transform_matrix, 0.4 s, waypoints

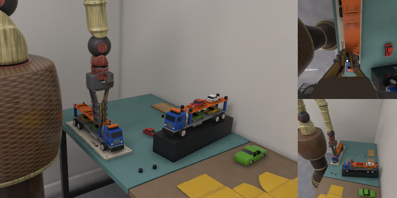R 330 -116 120, 1 0 -100, 97 -22 1, 12. Base. Camera -354 -944 573, 72 62 -33, 66 -75 4
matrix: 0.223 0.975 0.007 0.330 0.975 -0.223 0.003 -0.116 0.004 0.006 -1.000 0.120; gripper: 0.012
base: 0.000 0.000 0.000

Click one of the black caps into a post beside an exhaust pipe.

matrix: 0.223 0.975 0.006 0.329 0.975 -0.223 0.002 -0.118 0.003 0.005 -1.000 0.118; gripper: 0.007
